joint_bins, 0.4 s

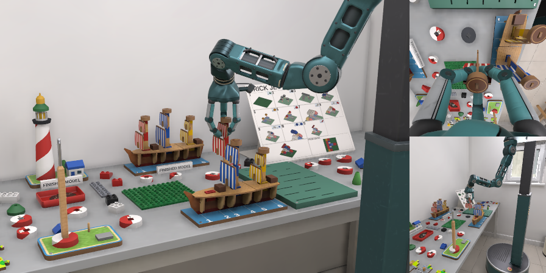R joints -53 16 89 -39 -91 -114, 382 288 959, 1 -1 -100, -94 33 -1, 5, tips 0 -9 151, 7 4 151, -13 8 152. Torso joints 836. Base. Camera -1066 794 1342, 92 -29 -25, -29 -96 1

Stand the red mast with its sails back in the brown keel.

88 143 116 121 104 159 11 128 127 129 129 129 129 127 128 129 128 128 128 128
